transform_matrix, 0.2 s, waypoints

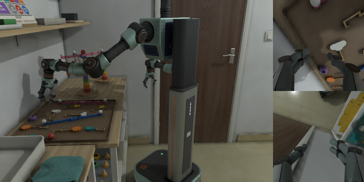R 468 -324 766, 11 -12 -99, 40 91 -7, 59, tips 0 -39 146, 12 37 147, -12 38 146. L 482 661 898, 5 21 -98, -94 -31 -11, 45, tips 0 31 146, 12 -31 147, -12 -30 147. Base. Camera -827 1149 1390, 67 -67 -33, -71 -70 -2
right matrix: -0.909 0.400 0.113 0.468 0.387 0.914 -0.125 -0.324 -0.153 -0.070 -0.986 0.766; gripper: 0.059; thumb: 0.000 -0.039 0.146; index: 0.012 0.037 0.147; middle: -0.012 0.038 0.146
left matrix: 0.326 -0.944 0.046 0.482 -0.928 -0.310 0.207 0.661 -0.181 -0.110 -0.977 0.898; gripper: 0.045; thumb: 0.000 0.031 0.146; index: 0.012 -0.031 0.147; middle: -0.012 -0.030 0.147
base: 0.000 0.000 0.000

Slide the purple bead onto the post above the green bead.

right matrix: -0.908 0.401 0.122 0.468 0.386 0.914 -0.128 -0.324 -0.163 -0.069 -0.984 0.765; gripper: 0.060; index: 0.012 0.039 0.147
left matrix: -0.099 -0.990 0.100 0.426 -0.892 0.133 0.433 0.760 -0.442 -0.047 -0.896 0.898; thumb: 0.000 0.032 0.146
